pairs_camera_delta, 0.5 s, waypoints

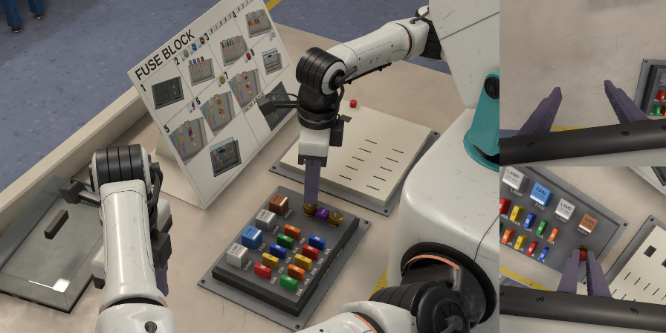R 110 46 1287, 0 75 66, 15 -65 74, 13. L -144 201 992, 1 75 66, 33 -63 70, 80. Base. Camera 953, 0 -75 -66

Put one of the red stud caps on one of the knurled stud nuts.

R: position x=+0 y=+12 z=+11 grip=-13 | base forward=+0 left=+0 turn_left=+0.0
